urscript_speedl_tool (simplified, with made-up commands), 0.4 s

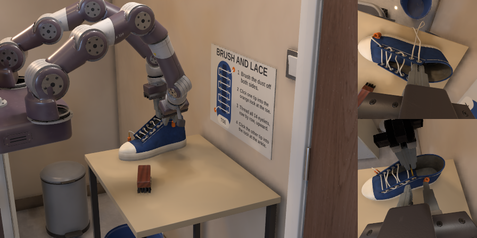R -40 642 1734, -17 75 64, 90 -15 41, 26. L -76 642 1793, 7 100 3, 86 -8 51, 2. Base. Camera 782, 0 35 94, 100 1 0

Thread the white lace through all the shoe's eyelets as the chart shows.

right: speedl(in_tool([0.000, 0.000, 0.000, 0.00, 0.00, 0.00]), a=5)
right: rq_move(185)
left: speedl(in_tool([-0.015, 0.000, 0.009, 0.00, -0.18, -0.02]), a=5)
left: rq_move(255)
set_base([0.000, 0.000, 0.000])
